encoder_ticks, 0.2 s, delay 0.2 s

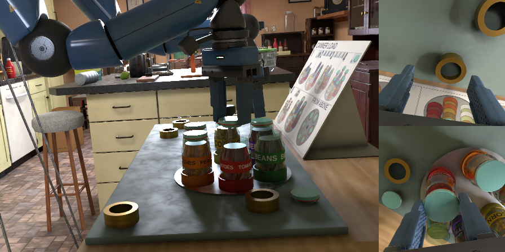R joints -7 22 90 0 -112 -40, 552 -157 152, -1 0 -100, -73 68 1, 46. L joints 0 31 64 -1 -88 4, 642 217 93, 11 1 -99, -6 100 0, 75. Torso joints 815. Base. Camera 512 -881 290, -5 98 -20, 100 4 -7
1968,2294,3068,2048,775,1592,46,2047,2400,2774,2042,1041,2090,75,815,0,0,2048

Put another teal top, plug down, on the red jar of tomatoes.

1968,2299,3057,2049,783,1593,42,2072,2417,2723,2048,1085,2047,75,815,0,0,2048
